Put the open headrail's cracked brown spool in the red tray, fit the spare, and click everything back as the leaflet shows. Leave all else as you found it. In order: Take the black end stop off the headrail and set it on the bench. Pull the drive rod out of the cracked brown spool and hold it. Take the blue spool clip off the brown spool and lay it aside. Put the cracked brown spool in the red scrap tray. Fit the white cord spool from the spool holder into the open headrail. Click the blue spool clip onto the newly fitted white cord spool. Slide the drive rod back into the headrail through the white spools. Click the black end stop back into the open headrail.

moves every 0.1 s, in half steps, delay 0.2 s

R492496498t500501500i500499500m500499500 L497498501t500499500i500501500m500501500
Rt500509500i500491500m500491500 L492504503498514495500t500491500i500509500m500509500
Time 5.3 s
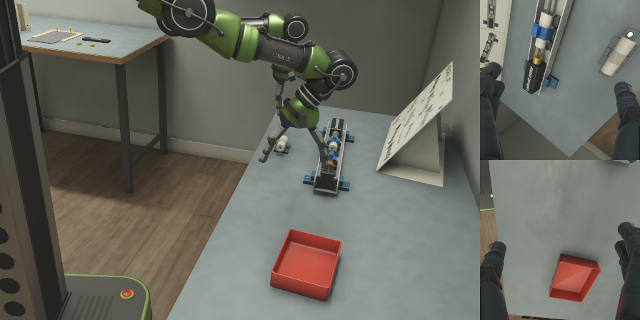C528 R539630492500600500600500501126t500425646i512574647m488574647e476544483 L554630586548588500412548499126t500575645i512426647m488426647e456568585

Rt500512500i500488500m500488500 L484514510495536487500t500488500i500512500m500512500
R500504527501486489500t500511499i500489499m500489499 L472522516494558479500t500489500i500511500m500511500
R513518569502466477500t500510499i500490499m500490499 L464524520496568476500t500489500i500511500m500511500
R510528612503444470500t500511500i500489500m500489500 L452524521499572475500t500489500i500511500m500511500
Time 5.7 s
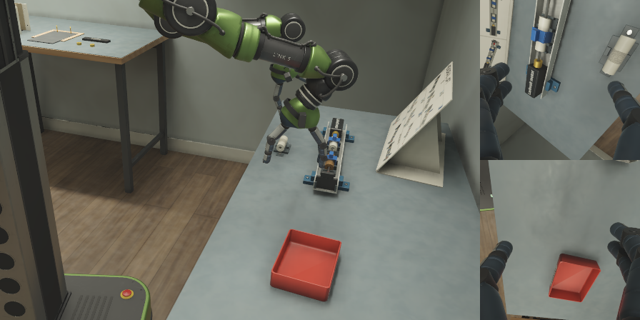C528 R540631492500600500600500502108t500437646i512562647m488562647e476544483 L553632587552585491416553512109t500564646i512438647m488438647e451572587

R493528634502430474500t500512500i500488500m500488500 L445522522502574477500t500489500i500511500m500511500
R468524643499424479500t500512500i500488500m500488500 L436520522506574478500t500489500i500511500m500511500
R451520643496420485500t500512500i500488500m500488500 L430518521509574478500t500489500i500511500m500511500
R437518638495420488500t500512500i500488500m500488500 L421516521512572479500t500489500i500511500m500511500
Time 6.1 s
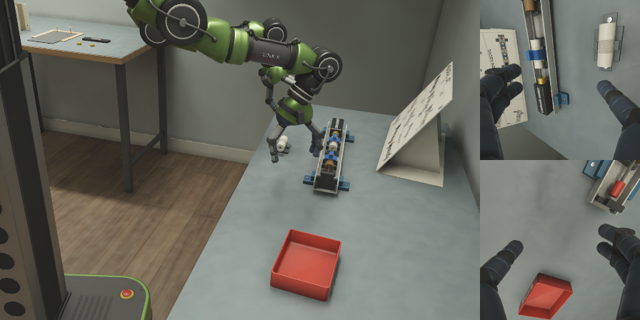C528 R540636512514599504592485537081t500450645i512548647m488548647e468553494 L545636590554578469435563543083t500550646i512451647m488451647e439580590

R428516634494420490500t500512500i500488500m500488500 L414516525516572481500t500489500i500511500m500511500
R418512627493420492500t500512500i500488500m500488500 L411514528519572483500t500489500i500512500m500512500
R410508621493420492500t500512500i500488500m500488500 L407512531524572483500t500496499i500503499m500503499
R402504615490420493500t500512500i500488500m500488500 L407508535528572484500t500488497i500510498m500510498
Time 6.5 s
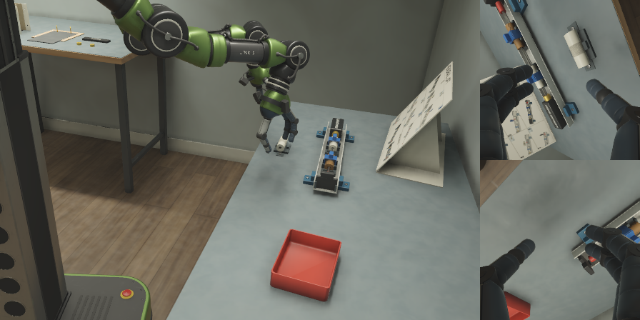C528 R530639535517598508565482574052t500465646i512534647m488534647e455563505 L531638594546575453466564569056t500537646i512464647m488464647e426586591

R398502608488420492500t500502500i500499500m500499500 L410504539531570486500t500497500i500502500m500502500
R394500600488420492500t500508498i500494499m500494499 L412500544533568487500t500490498i500508499m500508499
R390500589486420491500t500504500i500496500m500496500 L411498546537566489500t500501501i500500501m500500501
R384496579486420491500 L408496551540566491500t500503501
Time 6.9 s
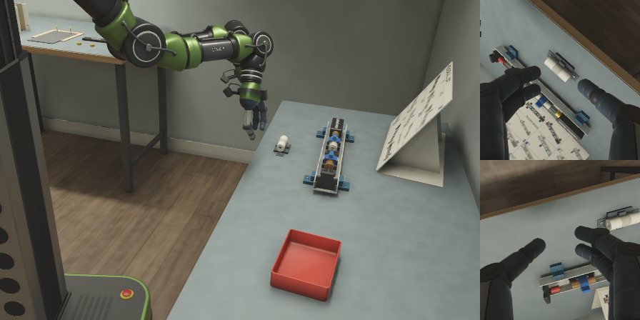C528 R513639553517598510524486596035t500474645i512526647m488526647e441572511 L516640600533580450503552585042t500529645i512470646m488470646e414590590

R382492569483422489500t500502500i500498500m500498500 L405496554544564492500
R402490550486438491500t500511497i500491498m500491498 L401496557545562495500
R439492528492462494500t500501500i500499500m500499500 L398496559547562499500i500499500m500499500
Rt500504499i500496499m500496499 L392496561547560503500
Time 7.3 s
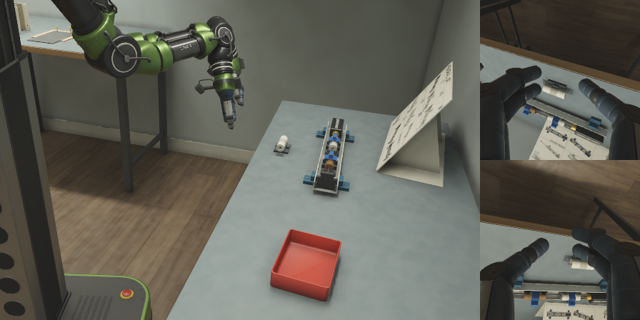C528 R497639565518598509485493599026t500479645i512521646m488521646e429578512 L503639608522588458534534588044t500531646i512470647m488470647e405592589

Rt500495502i500502501m500502501 L388498561550558507500
Ri500502501m500502501 L383496559550556511500
L379492557554556513500
R496498498500500500500 L400490545543544512500
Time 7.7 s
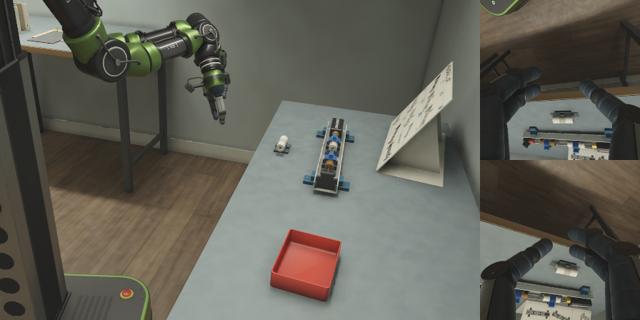C528 R492638567518598509473496596020t500481645i512518646m488518646e423580511 L485639619509597478562512578045t500532646i512470647m488470647e392593584

R496498498 L438492528527528509500
hold
hold
hold
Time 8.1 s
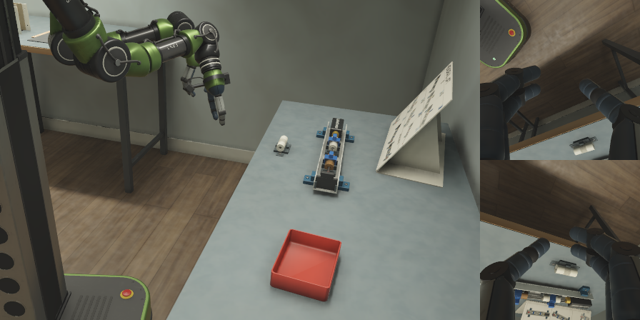C528 R491638567518598509473496596024t500479646i512520647m488520647e423580511 L470638626500600499578500562045t500532646i512470647m488470647e379592578

L499498497
hold
hold
R495498497 L495498496
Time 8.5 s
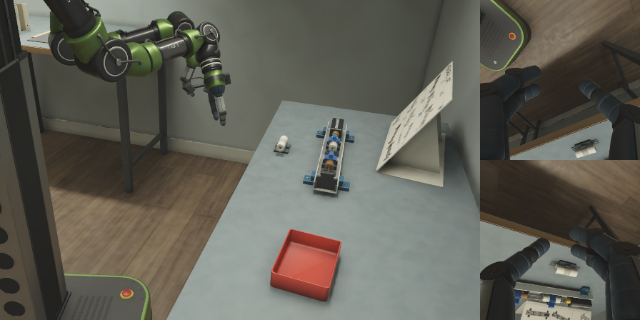C528 R492638567518598509473496596024t500479646i512520647m488520647e423580511 L470638627499600500579501562045t500532646i512470647m488470647e379592578

R495496496 L494496495
R495498496
hold
hold
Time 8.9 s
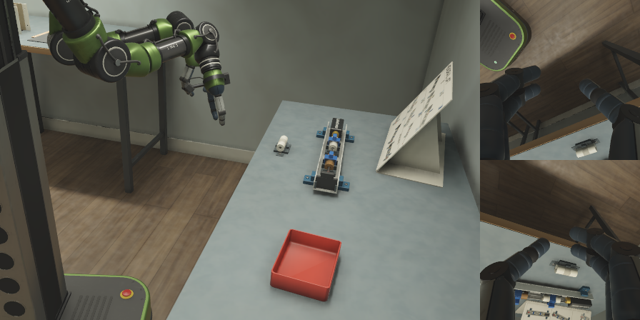C528 R492638567518598509473496596024t500479646i512520647m488520647e423580511 L469638626500600500579501562045t500532646i512470647m488470647e378592578

hold
B501500499
B506503494
R498498499 B515507484
B525511473
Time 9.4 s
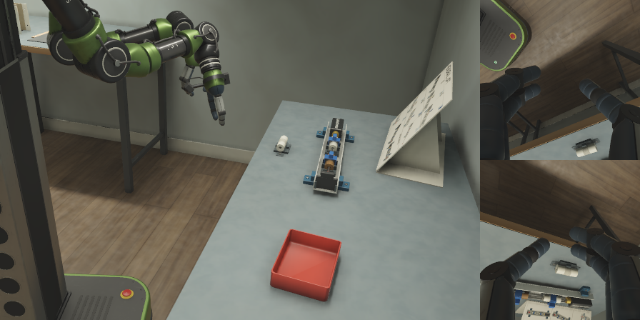C528 R492638566518598509474496596024t500479646i512520647m488520647e423580511 L470638626500600500579501562045t500532646i512470647m488470647e378592578

L506502501500500500500 B534515462
B543519454
B550522447
B555523441
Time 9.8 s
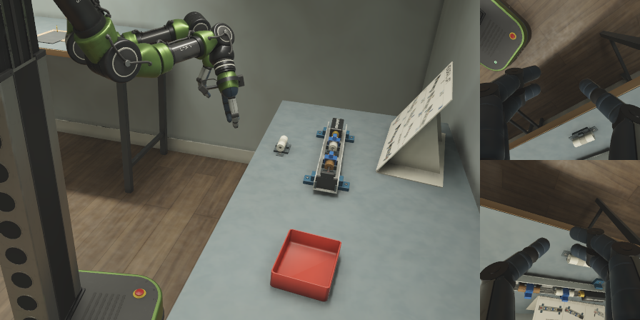C528 R508638560519598507484496599024t500479646i512520647m488520647e435580512 L493638621500600500585500553045t500532646i512470647m488470647e398592583

B558523437
B560524436
B559524437
B556523440
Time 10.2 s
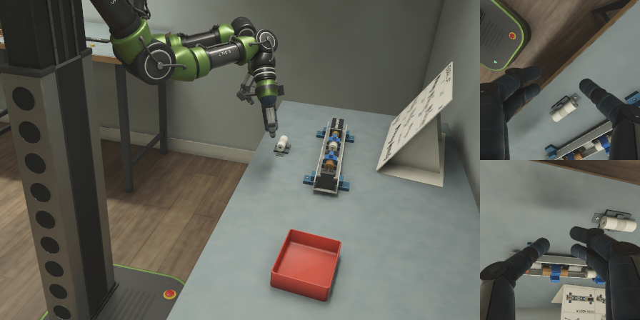C528 R537638545520598503502496600024t500479646i512520647m488520647e455580510 L532638608500600500593500537045t500532646i512470647m488470647e431592587

B551521444
B545519451
B537516459
B528512469
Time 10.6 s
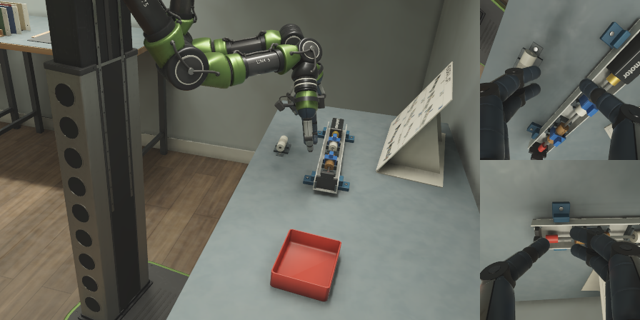C528 R559638526520598500518496598024t500479646i512520647m488520647e472581506 L565638589499600500598501521045t500532646i512470647m488470647e461592585

B518508480
B508504491
hold
hold
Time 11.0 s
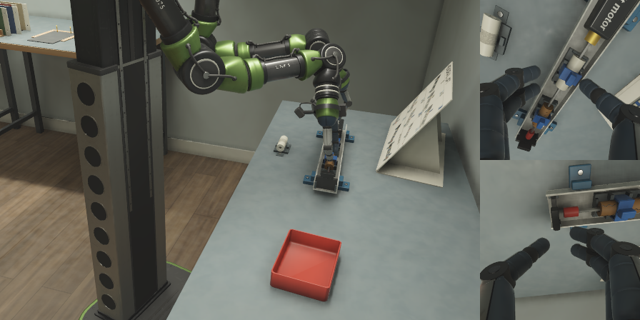C528 R567638518520598499525496597024t500479646i512520647m488520647e479581503 L577638580499600500599501515045t500532646i512470647m488470647e473592583

hold
hold
hold
hold
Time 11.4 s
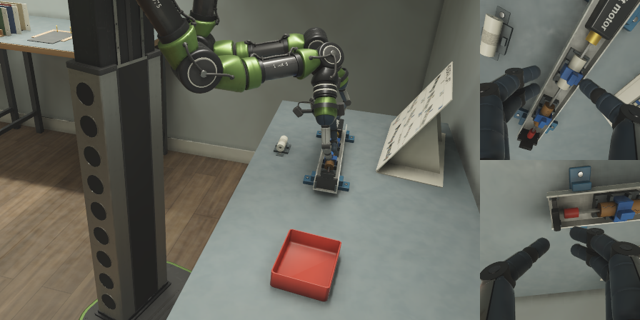C528 R566638518520598499524496597024t500479646i512520647m488520647e479580503 L576638581500600500599500515045t500532646i512470647m488470647e473592583

hold
hold
hold
hold
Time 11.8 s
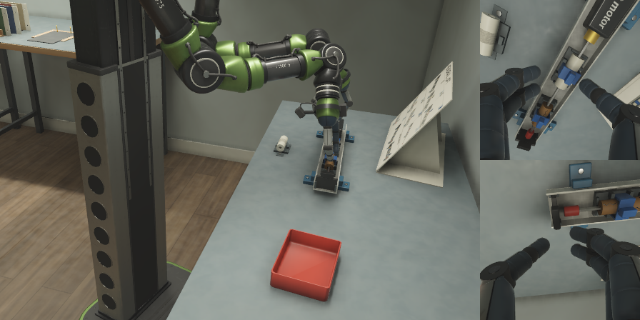C528 R567638518520598499525496597024t500479646i512520647m488520647e479580503 L577638580500600500599500515045t500532646i512470647m488470647e473592583

hold
hold
R499524497
R498548495500502500500
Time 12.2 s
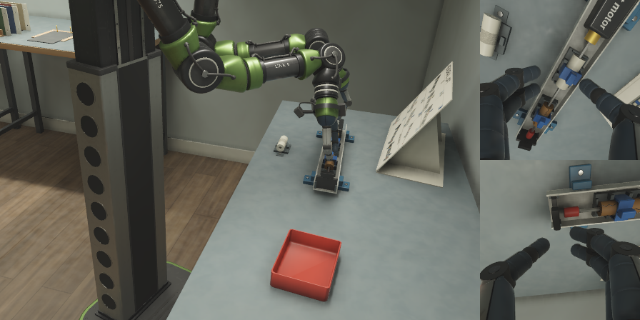C528 R567638518520598499524496597024t500479646i512520647m488520647e479580503 L577638581500600500599500515045t500532646i512470647m488470647e473592583

R498564495
R498562495
R499558497
R496552498
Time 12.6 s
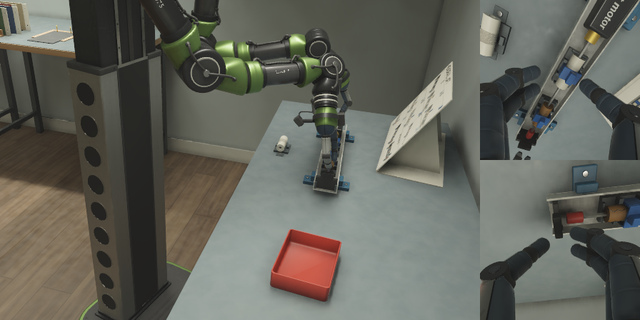C528 R567647517520598499525496597024t500479646i512520647m488520647e480580504 L576638580500600500599500515045t500532646i512470647m488470647e473592583

R496536498
hold
hold
Rt500505500i500496500m500496500
